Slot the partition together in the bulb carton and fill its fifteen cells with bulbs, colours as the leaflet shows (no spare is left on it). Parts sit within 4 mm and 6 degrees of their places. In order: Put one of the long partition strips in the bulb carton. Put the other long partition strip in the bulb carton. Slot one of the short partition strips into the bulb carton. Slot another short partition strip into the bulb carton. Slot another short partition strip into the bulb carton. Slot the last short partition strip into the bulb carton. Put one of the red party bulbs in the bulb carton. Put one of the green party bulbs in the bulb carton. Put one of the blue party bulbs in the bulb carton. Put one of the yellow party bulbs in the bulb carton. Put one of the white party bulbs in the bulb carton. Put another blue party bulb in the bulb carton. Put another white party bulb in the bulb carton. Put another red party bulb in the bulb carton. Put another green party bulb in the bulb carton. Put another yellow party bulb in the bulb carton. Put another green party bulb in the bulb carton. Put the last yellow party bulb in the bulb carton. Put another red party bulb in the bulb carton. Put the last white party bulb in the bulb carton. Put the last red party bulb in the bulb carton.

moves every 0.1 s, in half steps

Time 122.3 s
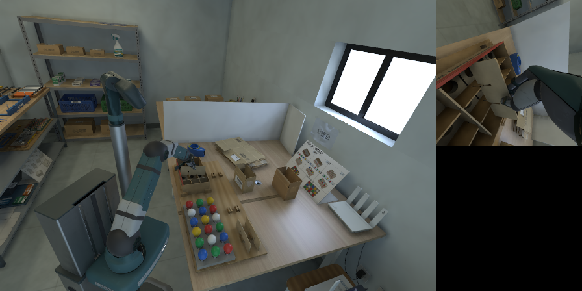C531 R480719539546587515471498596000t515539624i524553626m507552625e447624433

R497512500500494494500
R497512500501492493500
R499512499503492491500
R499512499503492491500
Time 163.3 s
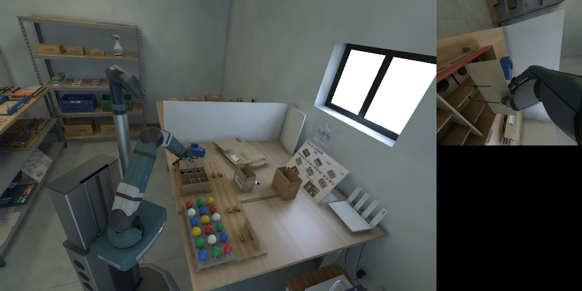C531 R476715553553582523471492595000t515540624i523552625m507553625e439617449

hold
hold
R500512497
R500526497t503512497i499494498m499493497
R500536497502502501500
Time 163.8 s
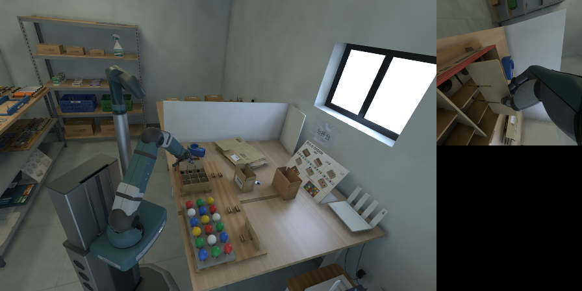C531 R476719553553582523471492595000t515539624i524553625m507553625e439618450

R501538498
R500534500
R500530500
R500524500
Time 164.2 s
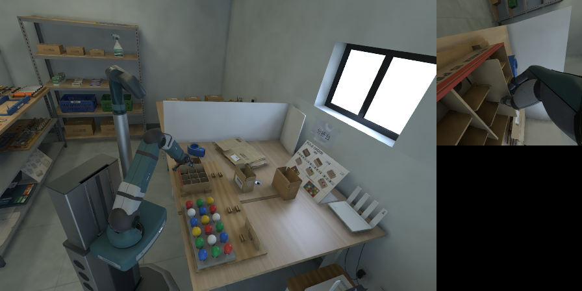C531 R476726553553582523471491595000t515540624i524553625m507553625e440621454

R500518500
R500514500
R498512499
R498510499
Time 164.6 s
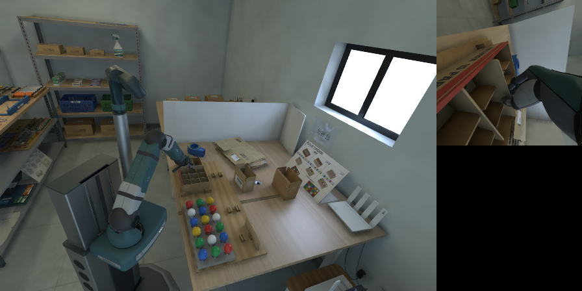C531 R476729553553582524471491595000t515540624i524553625m507553625e441623455

R500508500
R500508500
hold
hold
R500502500
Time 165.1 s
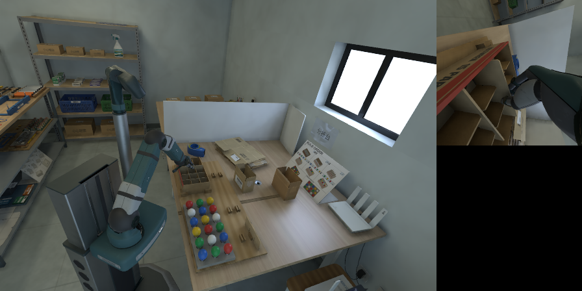C531 R476729553553582524471491595000t515540624i524553625m507553625e441623456

R499498502497498500500
R499498502496498499500
R499498502494496498500
R500498500494496498500
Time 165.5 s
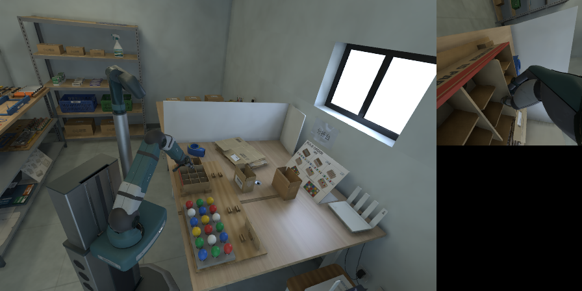C531 R476729553553582522469494595000t515540625i524553625m507553625e440623456

R500498500
hold
hold
hold
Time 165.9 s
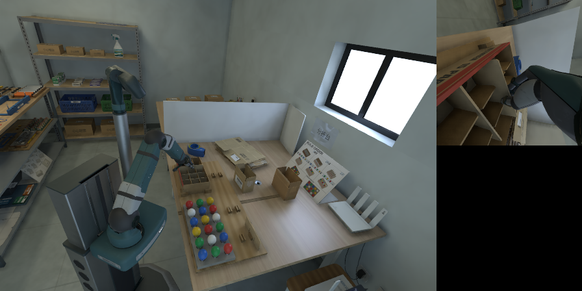C531 R476728553553582522469495595000t515540625i524553625m507553625e440623456

R499500502498498499500
R499500502497496497500
R499502502
R498504499
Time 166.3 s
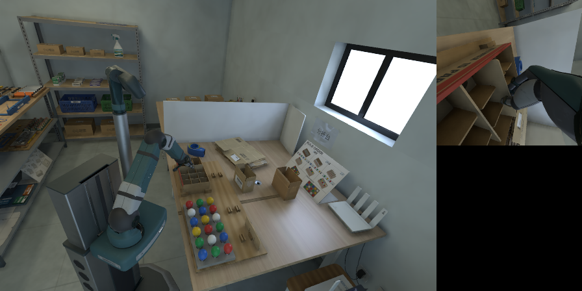C531 R476729554554581521467497594000t515540625i524553625m507553625e440623456

R498504499
R500504500
hold
hold
hold
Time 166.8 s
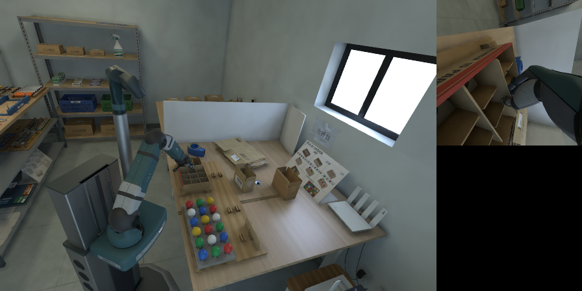C531 R476729554554581521467497594000t515540625i524553625m507553625e440624456

R501502498
R501504498499500502500
R500504500
R500504500t501512495m499493496
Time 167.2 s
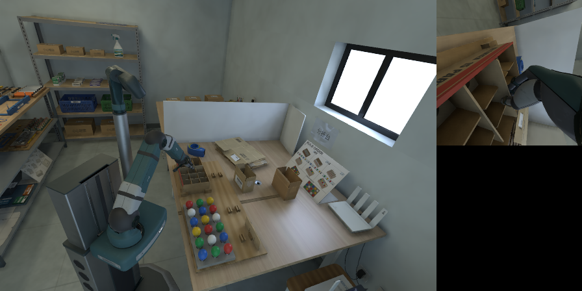C531 R476730554554582521468497595000t515540625i524553625m507553625e441624456

hold
hold
hold
R498504499
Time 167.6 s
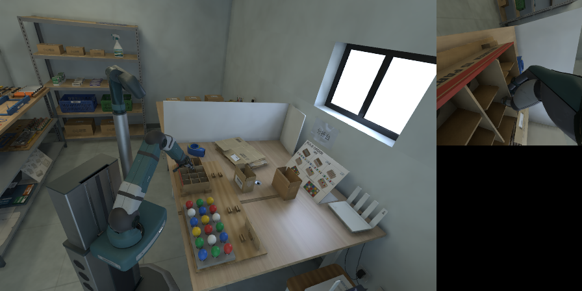C531 R476731554554582521468497595000t515539624i524553625m507553625e441624457

R498506499
R501510498
R501510498
R501512498
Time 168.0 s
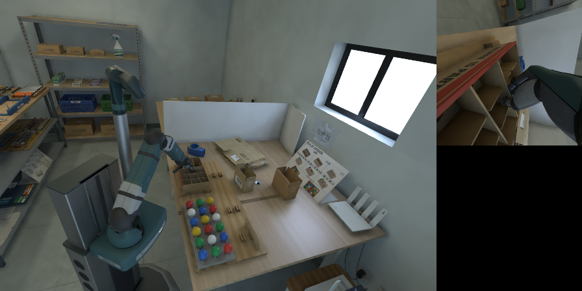C531 R476733553554582521468497595000t515539624i524553625m507553625e441625457

R500512500
R500510500502500501500
R500506500
R500504497
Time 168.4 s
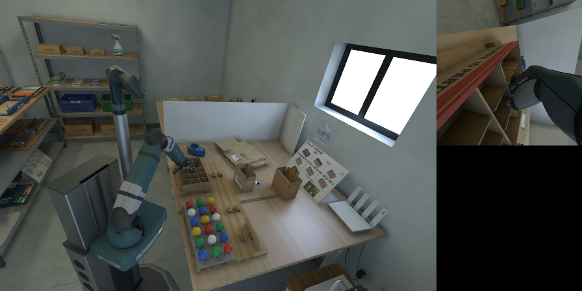C531 R476734553554582521468497595000t515539624i524552625m507553625e441626458

R500502497500500500500
hold
R500502500
Rt502510497i499496498m499496498
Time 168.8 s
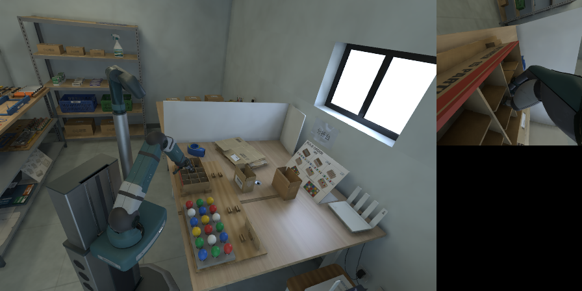C531 R476734553554582521468497595000t515539624i524552625m507553625e441626458

Rt501503499i500499499m500499499
Rt500499500i500501500m500501500
Rt500497500i500503500m500503500
Rt500495500i500505500m500505500
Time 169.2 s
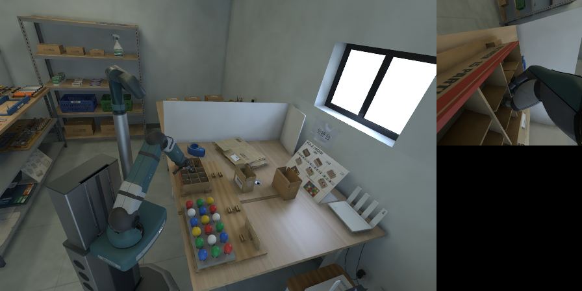C531 R476735553554582521468497595003t515537624i524554625m507555625e441626458

Rt500491500i501512501m500511500
Rt500493500i500508500m500508500
Rt500496500
hold
hold
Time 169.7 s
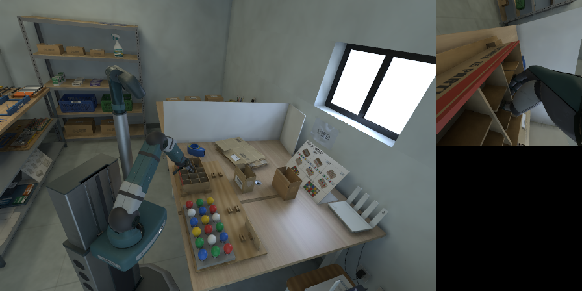C531 R476735553554582521468497595019t515530624i524563625m507564625e441626458

hold
Rm499500500
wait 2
R500496500
R500484500
R500470500
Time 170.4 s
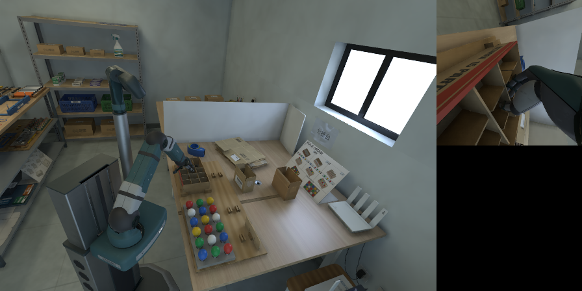C531 R476732553554582521468497595019t515530624i524563625m506564625e441626458

R498452499
R503440497499502502500
R515444486499504502500
R532458475499508502500
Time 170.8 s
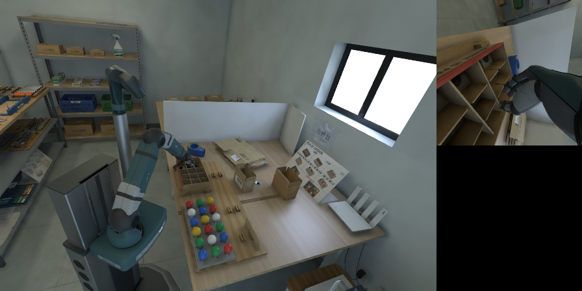C531 R477722551554582520470497595019t515530624i524563625m506564625e440620452

R554474457499512502500
R571488443497516503500
R581496435497518503500
R583498435497520503500
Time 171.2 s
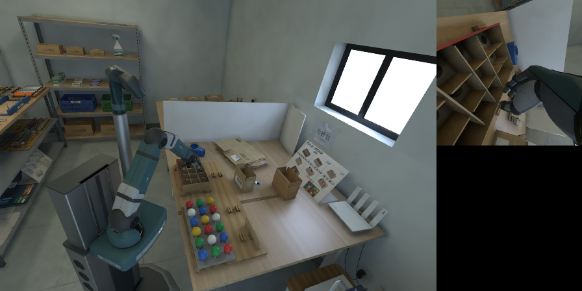C531 R492719539554583512482498598019t515530624i524563625m506564625e444616446

R585498433497520503500
R583500432497520503500
R579500436497518503500
R572500441499516502500
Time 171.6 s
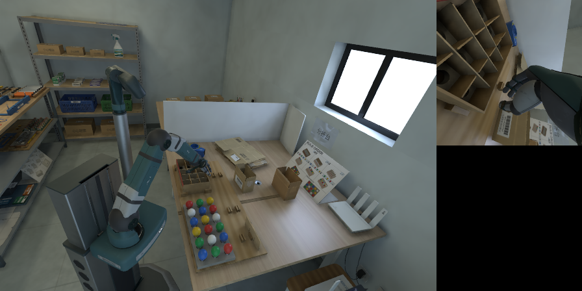C531 R508719526553585503496499600019t515530624i524563625m506564625e449614441

R555500455499512502500
R538500469499508502500
R522498484500504500500
hold
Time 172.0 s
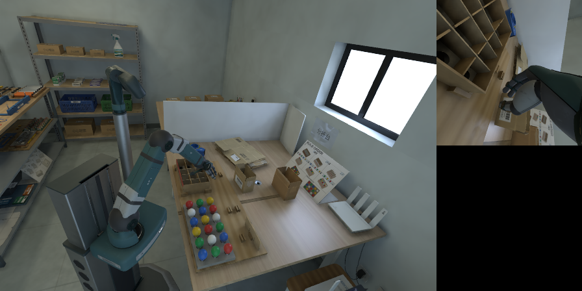C531 R515719520553585499501500600019t515530624i524563625m506564625e451614439

R501500498500500500500
hold
hold
B500500495
B500500486
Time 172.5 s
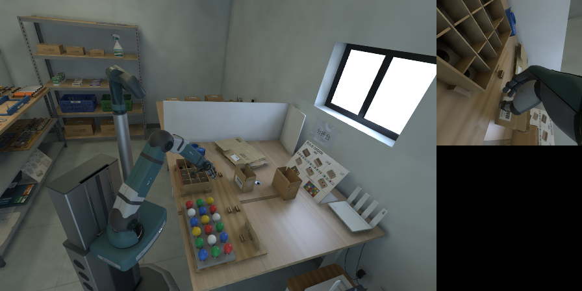C531 R516719520553585499502500600019t515530624i524563625m506564625e452614438

B500500474
R503498497 B500500464
B500500454
B500500446
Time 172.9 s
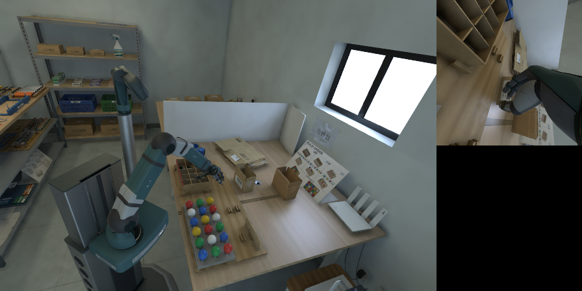C531 R529719506552585493514500599019t515530624i524563625m506564625e455614434

R500500500500500500500 B500500438
R501500498 B500500432
B500500427
B500500423
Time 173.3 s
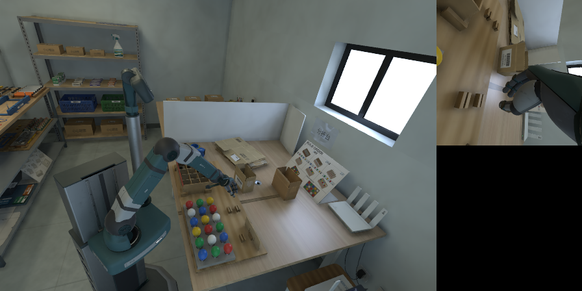C531 R547719479550585482533500594019t515530624i524563625m506564625e460614424

B500500419
B500500418
B500500418
B500500419
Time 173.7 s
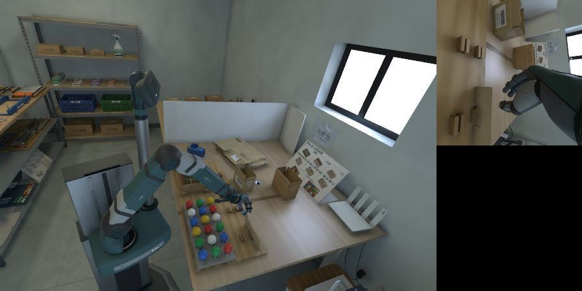C531 R562719443544585471555500583019t515530624i524563625m506564625e464614411

B500500422
B500500426
B500500432
B500500439
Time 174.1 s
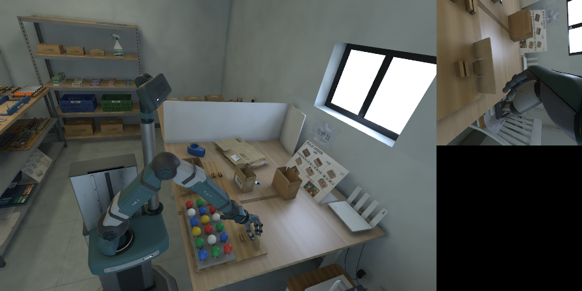C531 R567719410537585462571500570019t515530624i524563625m506564625e464614398

B500500447
B500500455
R500500500 B500500465
R500500502 B500500475
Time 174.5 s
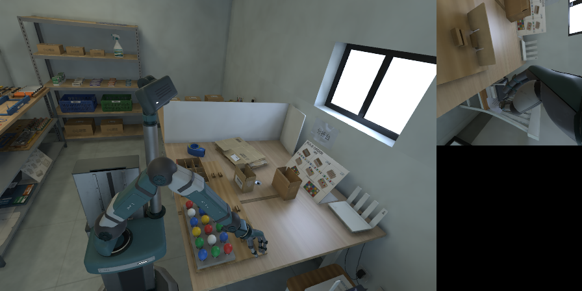C531 R567719390532585458580500561019t515530624i524563625m506564625e463614390

B500500486
R498500502 B499500495
B494500500
B485500502
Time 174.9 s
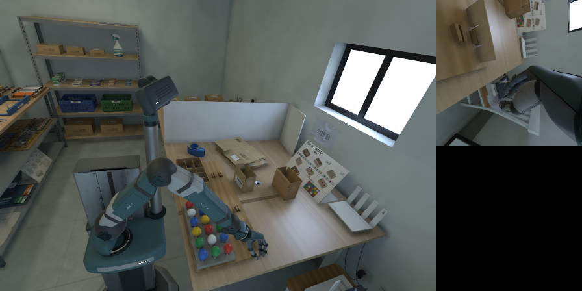C531 R566719389531585458580500559019t515530624i524563625m506564625e463614390

B474500502
B465500503
B457500504
B450500504
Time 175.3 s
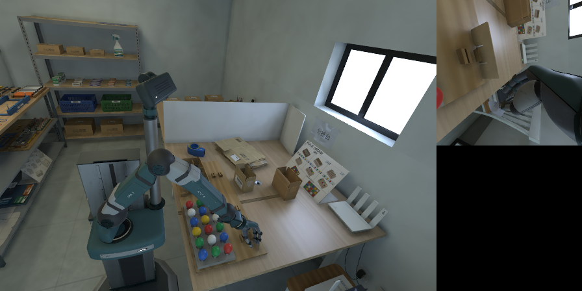C531 R562719406532585458580500560019t515530624i524563625m506564625e459614403

B443500504
B438500504
B434500505
B430500505
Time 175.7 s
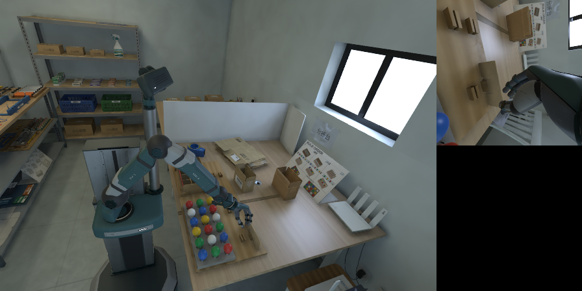C531 R554719433532585458579500561019t515530624i524563625m506564625e452614428

B429500505
B428499505
B430499505
B432500504
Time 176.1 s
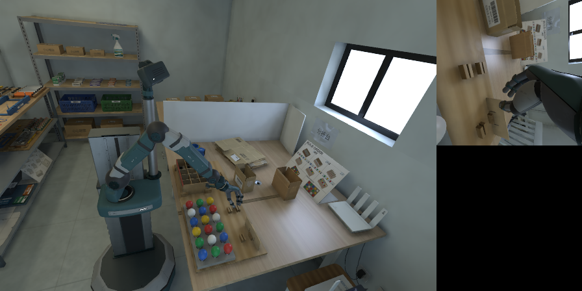C531 R545719465533585458578500562019t515530624i524563625m506564625e443614458

B435500503
B439500504
B445500504
B453500503
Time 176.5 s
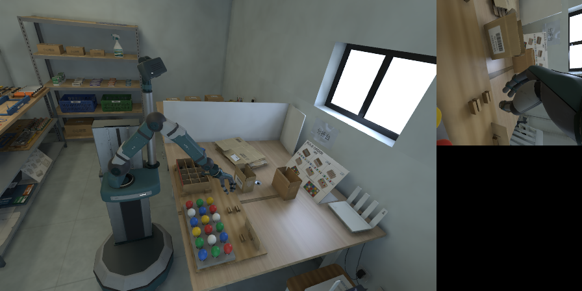C531 R538719490533585459578500563019t515530624i524563625m506564625e435614484

B461500503
B469500502
B477500502
B487500501
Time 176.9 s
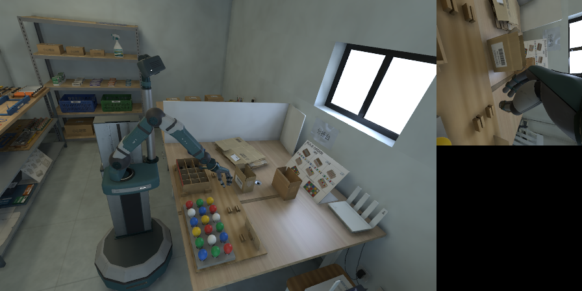C531 R534719502534585459577500563019t515530624i524563625m506564625e431614497

hold
hold
hold
hold
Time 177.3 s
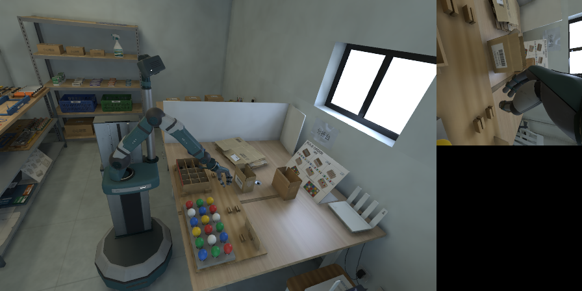C531 R534719503534585459577500563019t515530624i524563625m506564625e430614498

R506500487500502500500
R515502469500506500500
R528502447500510500500
R538502429500512500500
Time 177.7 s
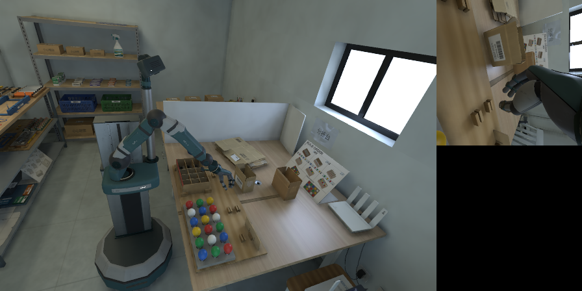C531 R538719495531585457581500559019t515530624i524563625m506564625e432615496

R544502418500514500500
R547504412500516500500
R548504407500516500500
R548504407500516498500
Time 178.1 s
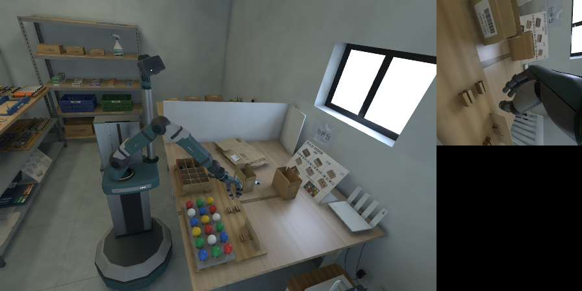C531 R548720476526585454587500550019t515530624i524563625m506564625e439621490

R549504409500514498500
R549502409500514500500
R548502407500514500500
R546504408500512498500
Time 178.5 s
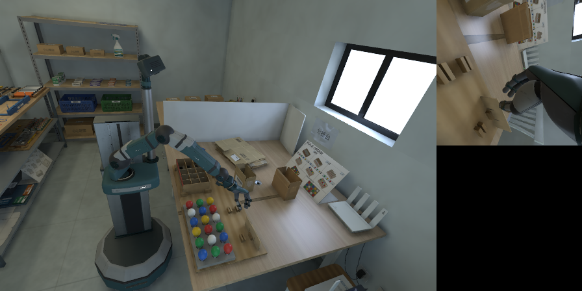C531 R558721457521585452591500541019t515530624i524563625m506564625e445630483

R546506408500512498500
R547510410500512500500
R542520419500510500500
R536526430500508498500
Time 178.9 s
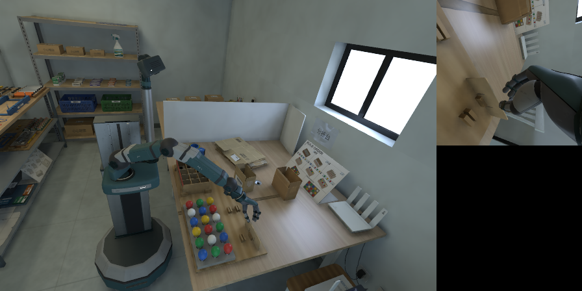C531 R567725439516586451594501533019t515530624i524563625m506564625e452643475

R526524447500506498500
R517516465
R509508482
R503502493500500498500
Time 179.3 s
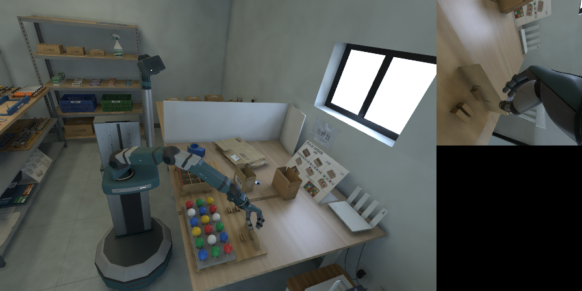C531 R570728433516585450595500531019t515530624i524563625m506564625e456652471

hold
hold
R500516498500500500500
R499530496
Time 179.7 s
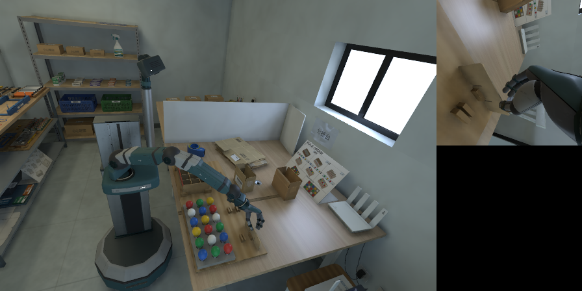C531 R570730432516585450595500530019t515530624i524563625m506564625e456653471

R499538496
R500532498
R498520500
hold
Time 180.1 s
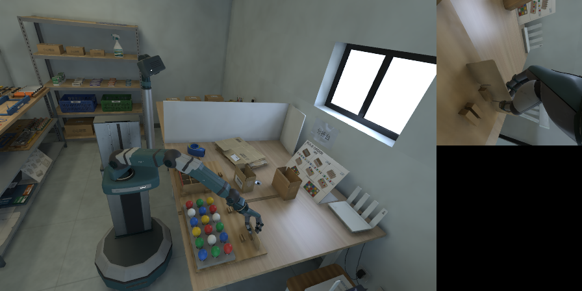C531 R570735432516585450595500530019t515530624i524563625m506564625e457656470

hold
Rt501505500i500496500m500496500
hold
Ri500496500m500496500
Rt500504500i500496500m500495500
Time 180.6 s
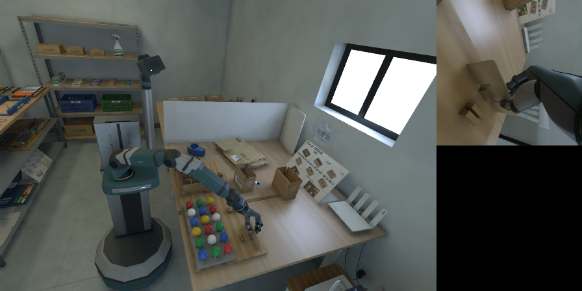C531 R570735432516585450595500530011t515534624i524560625m506560625e457656470

Rt500504500i500496500
Ri500496500m500495500
Rt500504500i500495500m500495500
Rt500504500i500495500m500495500
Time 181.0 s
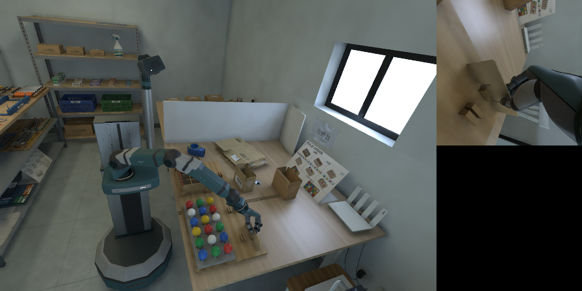C531 R570735432516585450595500530002t515538624i524555625m506555625e457656470

R500498500t500501500i500495500m500496500
R499488504t500504498i499499499m500499499
R495472509t501510496i498497498m500497497
R490452516500498500500t501514495i498496498m500496497
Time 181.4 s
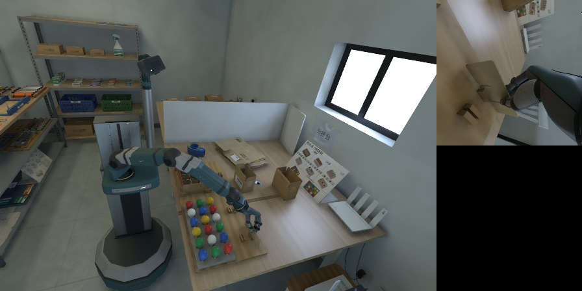C531 R570732433516585450595500531000t515539624i524553625m506553625e456654471

R486436525i499495498
R481422533500496500500i499494498
R475416544500494500500m499494497
R467428562500492500500
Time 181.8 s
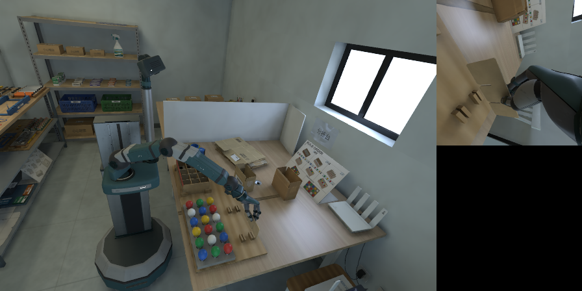C531 R566717440518585450594499533000t516540624i524554625m507553625e451640475

R458448579502492500500
R453472588502490500500
R450490593500488500500
R450500595500488500500
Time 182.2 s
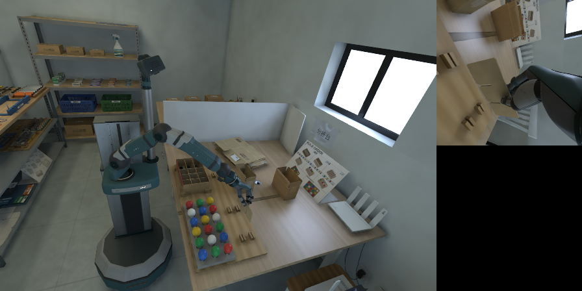C531 R557710458523585452591498541000t516540624i524554625m506553625e442625483

R450500595502488500500
R450500595502486500500
R450500597502486500500
R450500597502484500500
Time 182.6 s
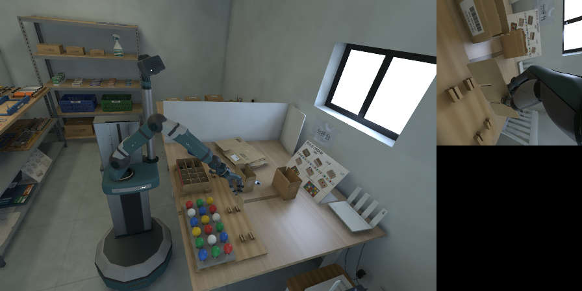C531 R547710478528585455587497549000t516540624i524554625m506553625e434617490

R450500597500484500500
R448500597502484500500
R448500597502484500500
R450500597502482500500
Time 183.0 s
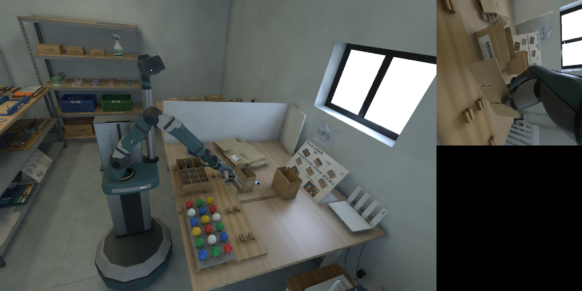C531 R536710498534585459581496559000t516540624i524554625m506553625e427611496

R450500597502482500500
R453500590502482500500
R456500582500484500500
R468500564500488502500
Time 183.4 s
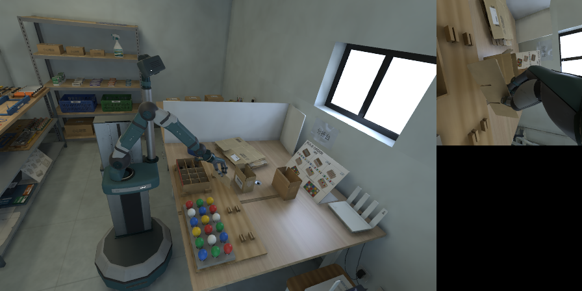C531 R527710516539585464572496569000t516540624i524554625m506553625e421608502

R479500544502492502500
R490500524
R495500509500498500500
R498500502
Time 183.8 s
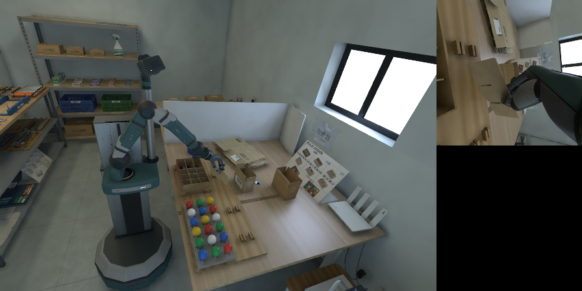C531 R524710522540585466570496571000t516540624i524554625m506553625e419607503

hold
R500500500
B504500501
B511500500
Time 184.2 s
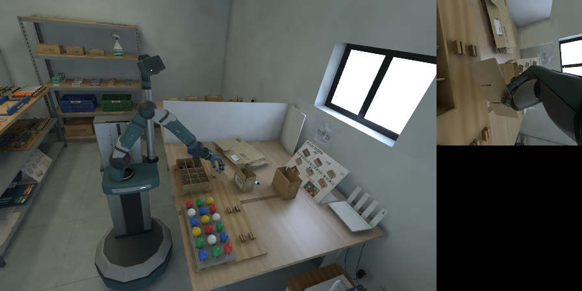C531 R524710522540585466570496572000t516540624i524554625m506553625e419607503

B519500500
B526500499
B534500498
B541500498
